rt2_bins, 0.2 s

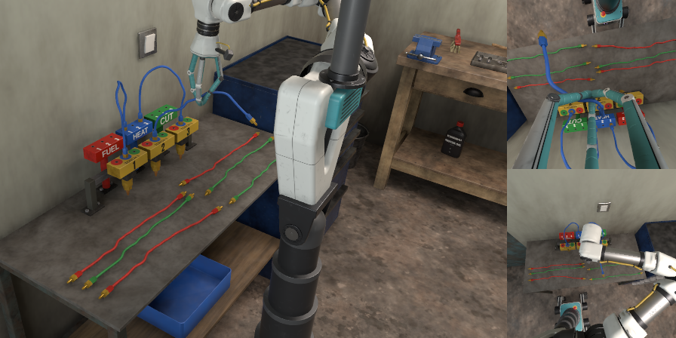R 441 -223 325, 8 0 -100, 65 76 5, 0, tips 0 -4 200, 4 3 201, -4 4 201. Base. Camera -290 876 929, 38 -76 -53, -87 -49 8

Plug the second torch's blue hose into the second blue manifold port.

0 122 119 116 130 128 92 232 128 128 128 128 128 128 128 128 128 128 128 128
